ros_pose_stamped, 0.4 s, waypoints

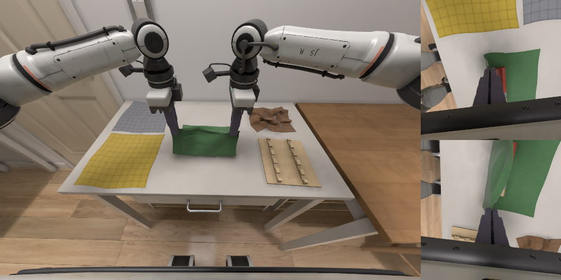R 490 -78 926, 0 0 -100, 100 -1 0, 2. L 493 122 927, 0 -1 -100, 100 -1 0, 2. Base. Head 0 48. Camera 149 0 1260, 67 0 -74, 0 -100 0
right_pose: {position: {x: 0.4905, y: -0.0781, z: 0.9256}, orientation: {x: -0.710, y: -0.704, z: 0.000, w: 0.003}}
right_gripper: {position: 0.0024}
left_pose: {position: {x: 0.4929, y: 0.1219, z: 0.9272}, orientation: {x: 0.712, y: 0.702, z: -0.001, w: 0.003}}
left_gripper: {position: 0.0019}
base: {forward: 0.0000, left: 0.0000, turn_left: 0.000}
head: {pan: 0.002, tilt: 0.839}

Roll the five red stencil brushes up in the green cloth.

right_pose: {position: {x: 0.4919, y: -0.0787, z: 0.9279}, orientation: {x: -0.710, y: -0.704, z: 0.000, w: 0.003}}
right_gripper: {position: 0.0022}
left_pose: {position: {x: 0.4947, y: 0.1222, z: 0.9293}, orientation: {x: 0.712, y: 0.702, z: -0.002, w: 0.003}}
left_gripper: {position: 0.0000}
